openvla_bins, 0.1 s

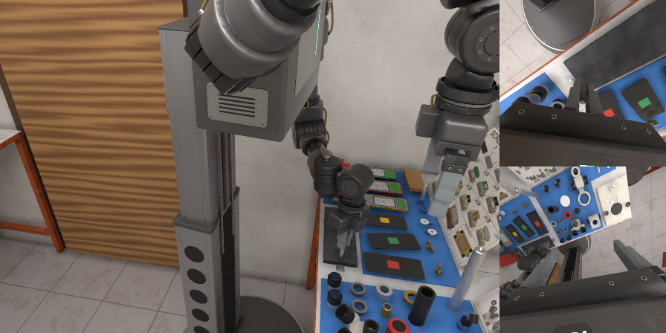R 271 26 523, -1 85 53, -34 49 -80, 110. L 264 214 1002, -1 85 53, 83 -29 48, 11. Base. Camera 775, 1 -85 -53

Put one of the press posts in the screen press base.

128 128 128 128 128 128 255 128 129 128 128 128 128 0 128 128 128
